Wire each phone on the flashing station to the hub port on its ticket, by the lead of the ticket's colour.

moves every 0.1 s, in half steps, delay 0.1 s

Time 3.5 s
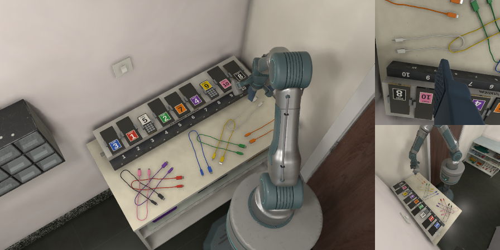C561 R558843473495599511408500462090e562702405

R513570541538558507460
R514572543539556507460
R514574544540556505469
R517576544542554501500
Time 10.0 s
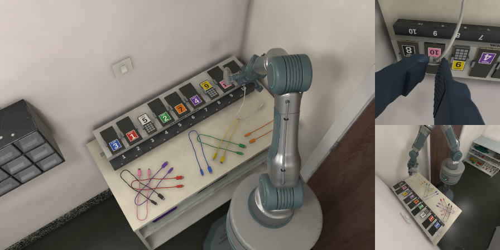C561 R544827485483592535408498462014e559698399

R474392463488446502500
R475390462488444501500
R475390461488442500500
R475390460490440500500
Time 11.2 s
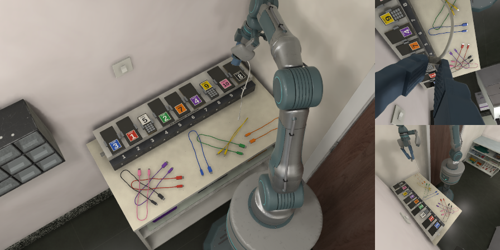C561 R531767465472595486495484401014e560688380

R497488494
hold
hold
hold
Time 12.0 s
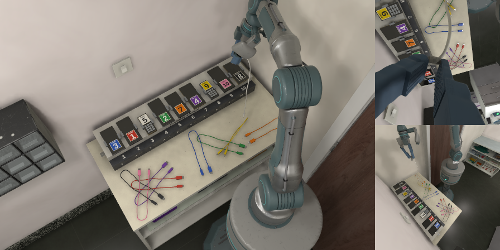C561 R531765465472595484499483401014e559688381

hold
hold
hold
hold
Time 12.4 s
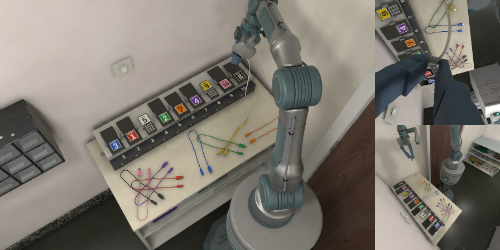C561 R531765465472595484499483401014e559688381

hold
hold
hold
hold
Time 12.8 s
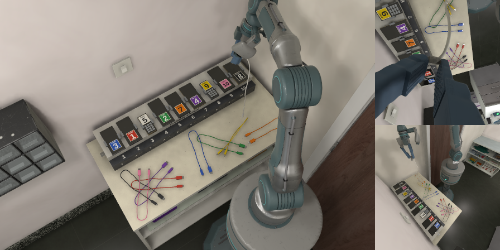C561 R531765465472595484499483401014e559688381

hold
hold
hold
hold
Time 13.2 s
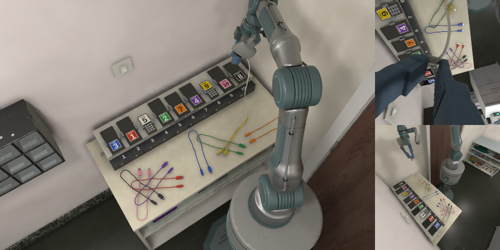C561 R531765465472595484499483401014e559688381

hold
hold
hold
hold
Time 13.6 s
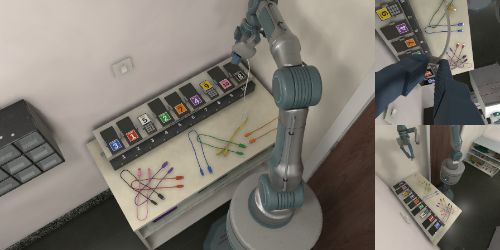C561 R531765465472595484499483401014e559688381

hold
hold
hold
R493498493500498500500
R486500486500496502500
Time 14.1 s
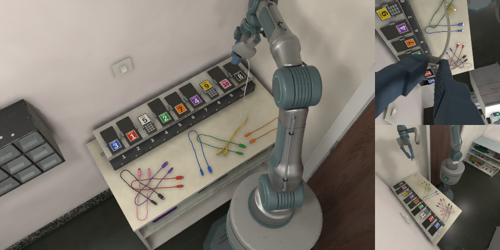C561 R531765465472595484499483401014e559688381

R475502480501494504500
R466502474501494506500
R458502469501492506500
R452504467501490508500
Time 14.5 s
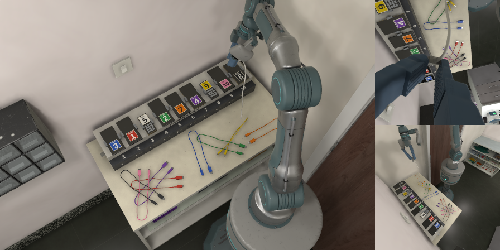C561 R526766462471594483503483401014e558687379

R444506463499488508500
R436508457499486510500
R427508450501484512500
R418508443501482514500
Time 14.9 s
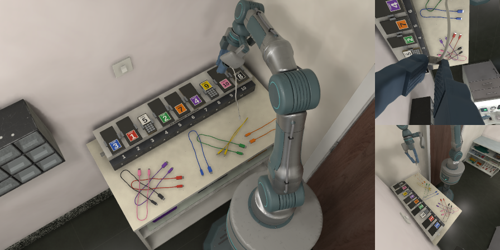C561 R515768455467592480512483402014e556686376

R410510438498480514500
R404512439498478514500
R402512437499478516500
R404512436500478516500
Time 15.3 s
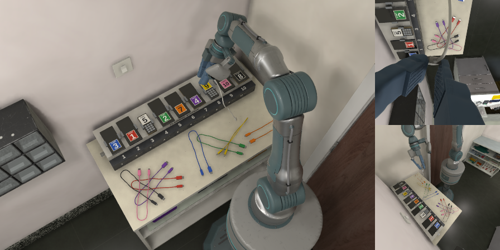C561 R497771443462589475527485405014e553686373

R407512434500480516500
R406512437499480516500
R414518440496484516500
R427528444494488515500
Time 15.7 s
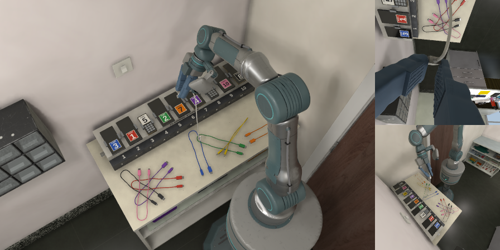C561 R477774430458585469542488410014e548686371

R454534454492496512500
R480538466491502510500
R497538476491506510500
R502538480491508508500
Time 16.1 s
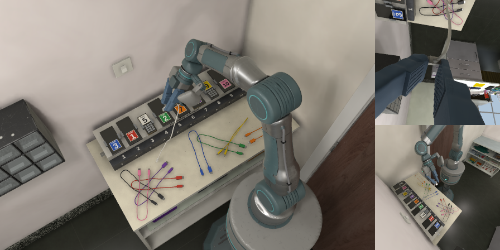C561 R466781421452580463547487413014e544687372

R510544484490512506500
R521552486489516504500
R545558499487522504500
R565556510488526503500
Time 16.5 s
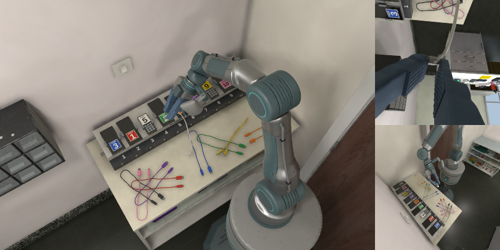C561 R468790417446574461541483410014e544688375

R578554516488528502500
R578552518488530499500
R577552518487530498500
R575550519487530498500
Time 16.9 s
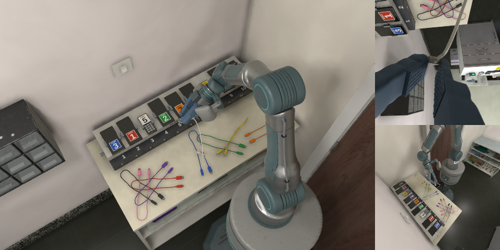C561 R482802421437570466523475406014e549689380

R578552520488532496500
R579558521488534495500
R576570524492534484500
R565584525495532468500
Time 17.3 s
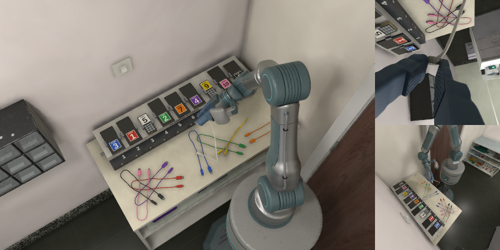C561 R498814425431568475500466406014e554691387

R541592525504526451500
R517594522513518440500
R495588522522514438500
R482582523530512442500
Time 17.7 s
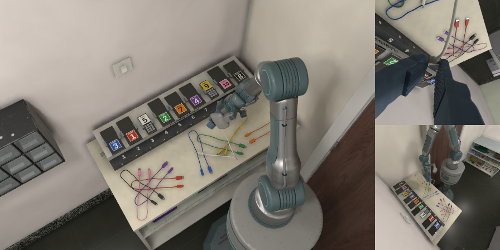C561 R508832430450586488473471408014e552694392

R472576524535512453500
R468572521540512465500
R464570523543512478500
R460570523546512485500
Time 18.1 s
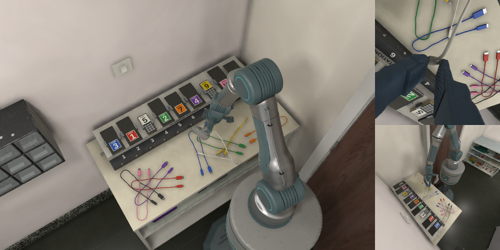C561 R504849435482598511460503408014e535699393

R460572524545514496500
R455570524544514511500
R455570522539514524500
R452570522533514536500
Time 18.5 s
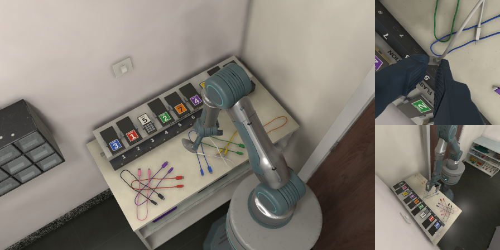C561 R497865441489590542452532418014e516712399

R452570521525516549500
R451568519519516559500
R455562516512516565500
R459556515506514567500
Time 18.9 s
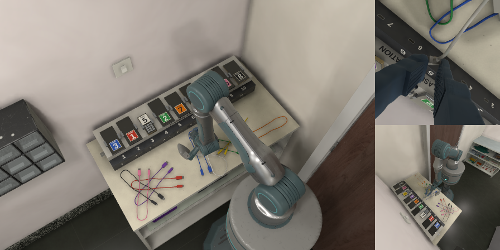C561 R488880445471575560433528431014e503736410

R461546521504512565500
R463536527502510563500
R470520529502506546500
R478506527506502525500
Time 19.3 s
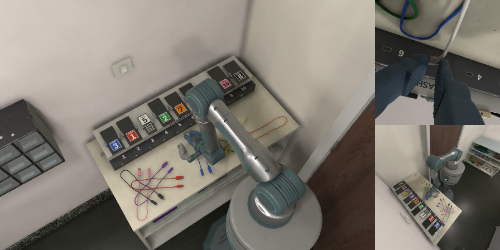C561 R480890450448555566420497439014e503761422

R483496517
R493496505503500504500
hold
hold
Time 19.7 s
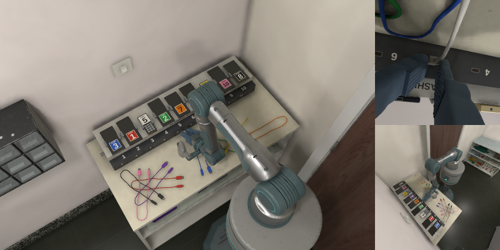C561 R477891453443547567421490440014e504767424

hold
hold
hold
R502498500
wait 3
R498498500
R494498501500500498500
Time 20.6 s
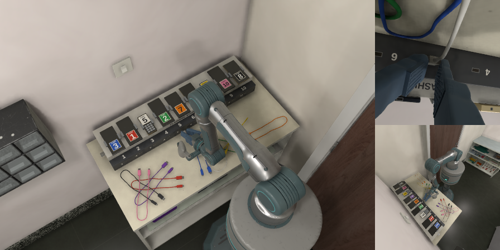C561 R477892454443547567421489440014e504767424

R493498504498500500500
R497496505
R503498505
R506498507
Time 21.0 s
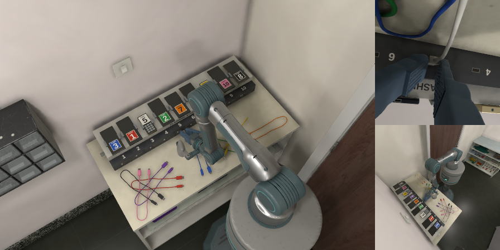C561 R476892454443548567421489440014e504767424

R501498506
R495496505500500502500
R494496508
R492496510499500504500
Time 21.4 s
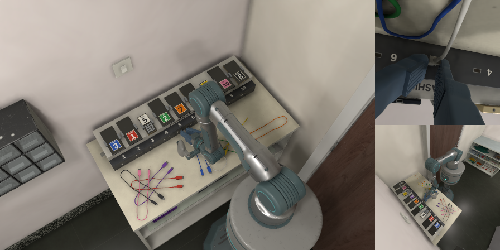C561 R476892454443548567421488441014e504766424

R491496514497498507500
R488496518
R486496523500498506500
R483496526502500506500
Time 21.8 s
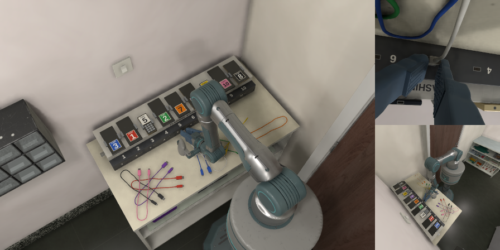C561 R476892455442549565421485440014e506766425

R480496531
R478496535508500499500
R476496535511498496500
R474494534511498495500
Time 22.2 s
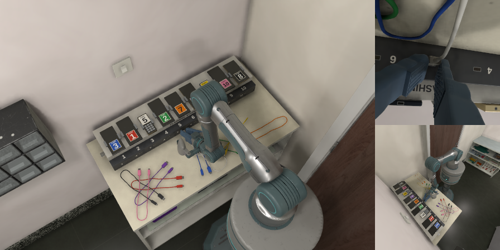C561 R476892455443550565420486441014e505765424

R476496535510498498500
R479498534
R485498527
R489496519
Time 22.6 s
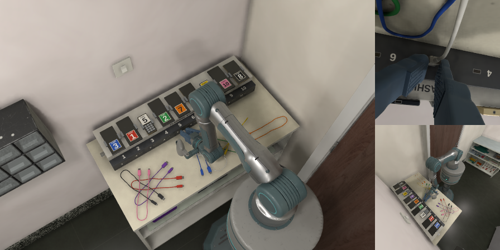C561 R476892455445551566420490441014e504765423

R491496515
R493496513
R493496513
hold
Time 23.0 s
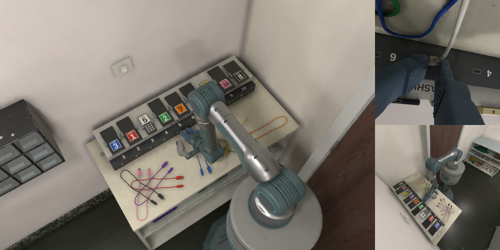C561 R476892454444549567420490441014e504766423

hold
R498496504
R502498498502500500500
R505498493500498496500
R507498491497498492500
hold
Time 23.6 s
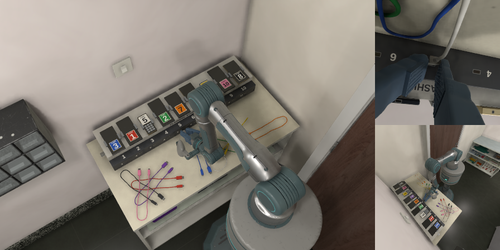C561 R476892454444550567420491440014e504766423

R504498494500498498500
hold
hold
R500496498496500503500
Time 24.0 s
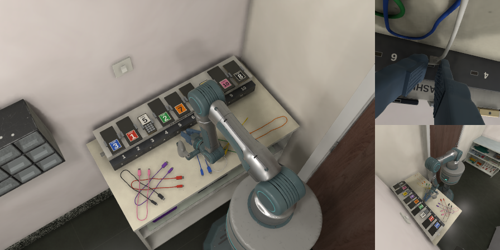C561 R477892453445551565421492439014e504764423

R498496498493500505500
R498496500
R498498502498498502500
R496498504498500502500
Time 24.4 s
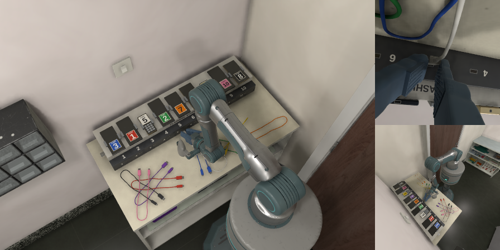C561 R477892453443552564421489439014e505764424

R498498506498500504500
R502496506
R506496506
R500496504
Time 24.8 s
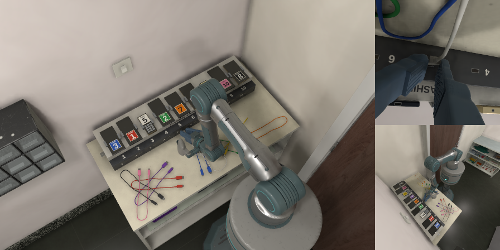C561 R476892454442552563422486439014e506764425

R494498501
R492498503498500502500
R495498507498500504500
R495496511498500504500
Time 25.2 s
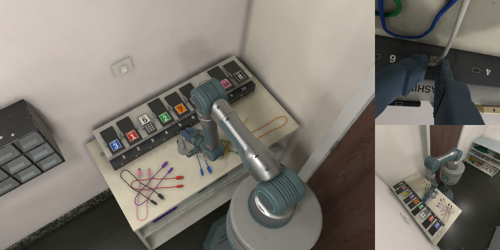C561 R476892454442552563422486440014e506763425

R492498515499500506500
R489498520499500506500
R486498525
R483496528
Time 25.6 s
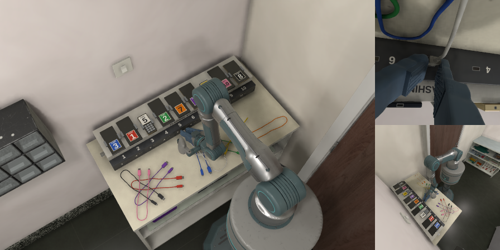C561 R476892455441552561422482440014e508763425

R480496533506500499500
R479494532509498496500
R478494531511498494500
R480496532
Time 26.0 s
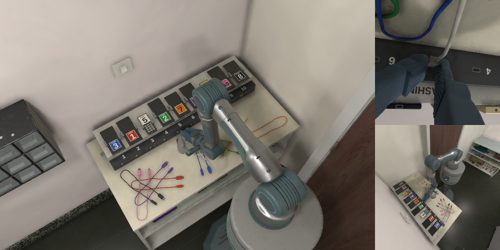C561 R476892455443555561421484441014e507762425

R482498532510498502500
R487498524
R492496516
R494496512
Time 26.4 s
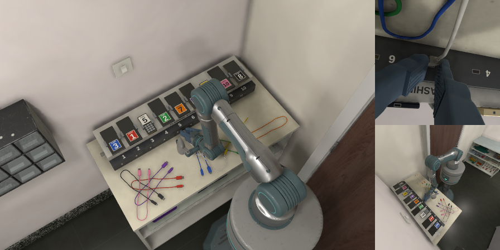C561 R476892455444555562421487440014e506762424

R496496510
hold
hold
R500496504502500500500
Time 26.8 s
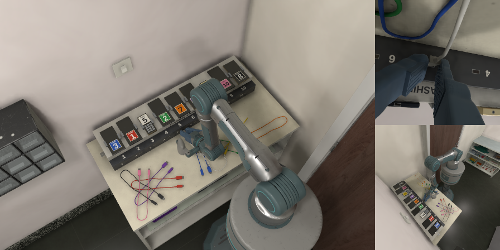C561 R476892454443553563422488439014e506763424

R502498498
R504498494502500498500
R506498492502500494500
R504496492
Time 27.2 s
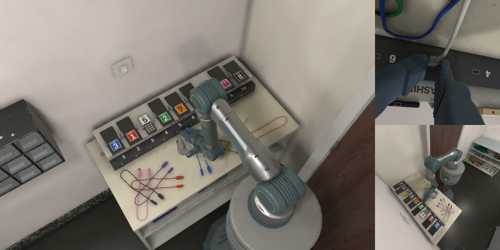C561 R476892454443553563422488439014e506763424

R503496494
hold
hold
R500496498505500505500
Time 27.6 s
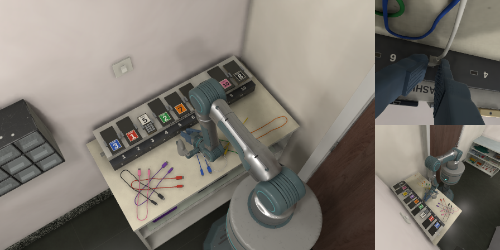C561 R477892453445554563421491439014e505762423

R499496496511500508500
R498496498511500507500
R498494502510500506500
R498496504504500506500
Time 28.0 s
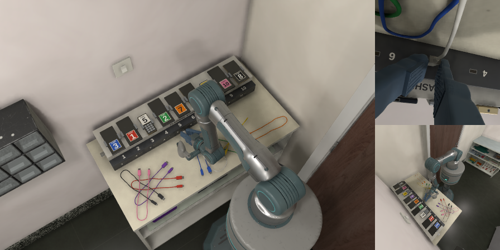C561 R476892453443549566422491438014e504766424

R498496504
R501496506498500502500
R506496507
R501498506
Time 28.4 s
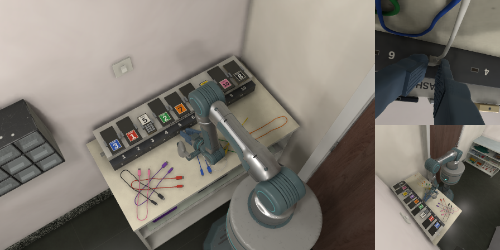C561 R476891454441547566422490438014e505767424

R495498503
R491498504
R492496508
R493496514501498504500
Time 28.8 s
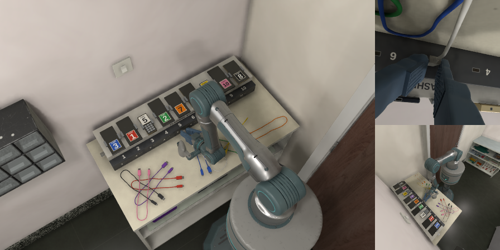C561 R476891454442547566422489439014e505767424

R489496517499498506500
R487496522498500509500
R484494525
R480494528508500493500
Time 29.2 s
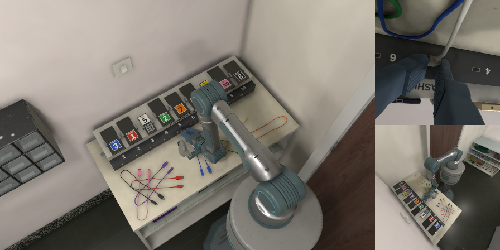C561 R476892454440547565422486439014e506767425

R474494530518500483500
R471490528511498496500
R473488528501498512500
R480490529500496514500
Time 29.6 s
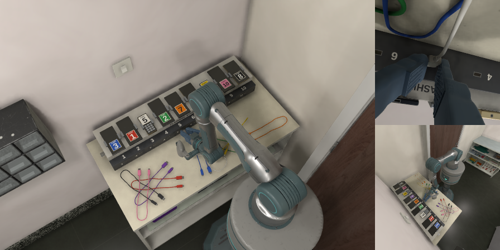C561 R476892455445550567421494439015e503766423

R483496528506496506500
R486496522
R491496511
R493494509506498503500
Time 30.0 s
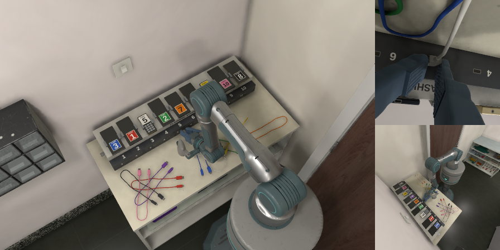C561 R476892455443549566421490439014e505766424

R495494507
R495494507
hold
hold
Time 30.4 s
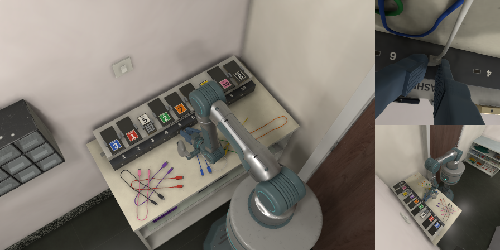C561 R476892455442547566422491438015e505767424

R500496500502500500500
R505496493500500500500
R507498491495502497500
R507496491493502495500
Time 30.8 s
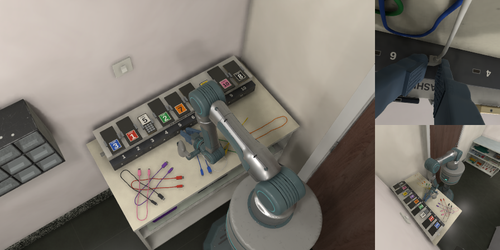C561 R476892454442548566422491439015e505767424

R503496494495502494500
hold
hold
hold
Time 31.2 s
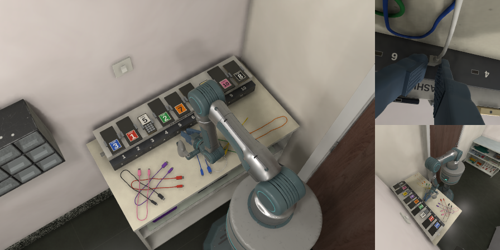C561 R477892453445551566421491440015e504764423

R498498500494500498500
R494498502490500495500
R494496503492500497500
R498498504496500501500
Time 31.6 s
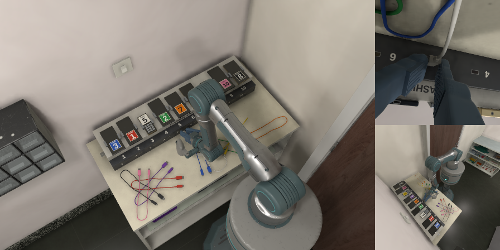C561 R476892454446555564420490440015e504762423

R503498506
R505498507
R502498502
R496498500
